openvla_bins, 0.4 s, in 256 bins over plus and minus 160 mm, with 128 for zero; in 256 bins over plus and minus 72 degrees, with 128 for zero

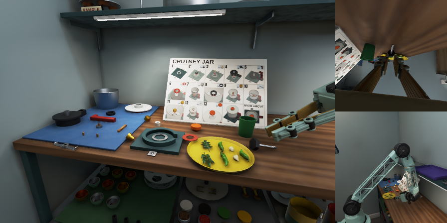R 327 59 497, -89 45 11, 3 31 -95, 20. Camera 266, 1 -95 -30

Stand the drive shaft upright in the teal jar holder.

118 145 133 128 128 128 30
